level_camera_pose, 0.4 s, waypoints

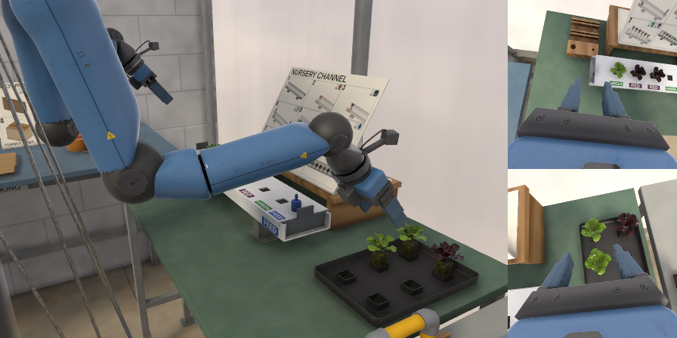R 245 341 722, 55 78 31, 49 0 -87, 75. L -278 197 1265, 59 77 25, 40 -1 -92, 38. Base. Camera 1321, -1 33 95, 100 2 0
R561585431555578531549500413075 L430549566559577525540499408038 B500500500

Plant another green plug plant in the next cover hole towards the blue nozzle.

R562589430556578529547500412075
